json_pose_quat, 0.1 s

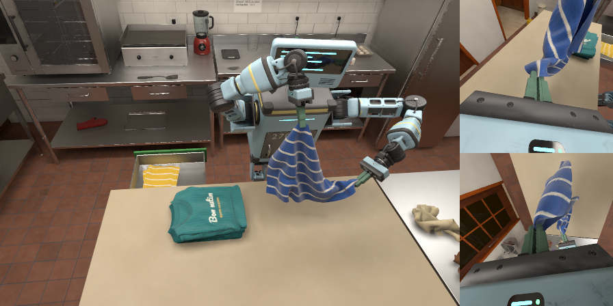R 422 -111 1446, 41 15 -90, -91 4 -41, 4. L 434 196 1123, 34 -80 -50, -94 -31 -15, 2. Base. Camera 1169 -465 2004, -74 11 -67, 12 99 3
{"right": {"position": [0.422, -0.111, 1.446], "rotation": [0.203, -0.687, 0.691, -0.093], "gripper": 0.004}, "left": {"position": [0.434, 0.196, 1.123], "rotation": [0.239, 0.678, -0.539, 0.440], "gripper": 0.002}, "base": [0.000, 0.000, 0.000]}

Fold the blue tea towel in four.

{"right": {"position": [0.414, -0.132, 1.423], "rotation": [0.191, -0.688, 0.696, -0.072], "gripper": 0.002}, "left": {"position": [0.426, 0.214, 1.144], "rotation": [0.263, 0.683, -0.565, 0.381], "gripper": 0.003}}
